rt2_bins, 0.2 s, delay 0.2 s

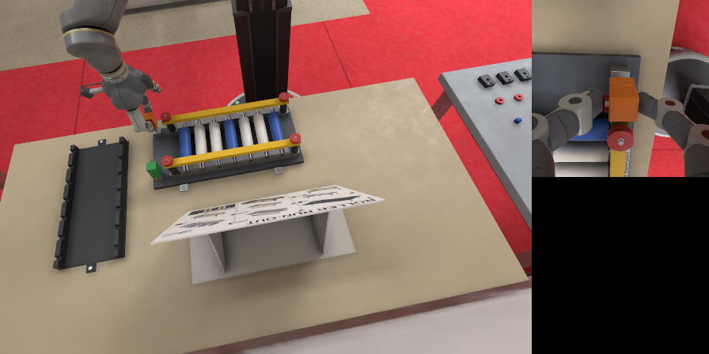R 444 -382 955, -5 0 -100, -100 -6 5, 25, tips 0 -26 175, 30 99 175, 0 22 177, -30 105 172. Base. Camera 988 -84 1594, -44 2 -90, 11 99 -3

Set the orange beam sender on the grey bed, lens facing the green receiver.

0 128 128 125 128 128 128 237 128 128 128 128 128 128 128 128 128 128 128 128 128 128 128
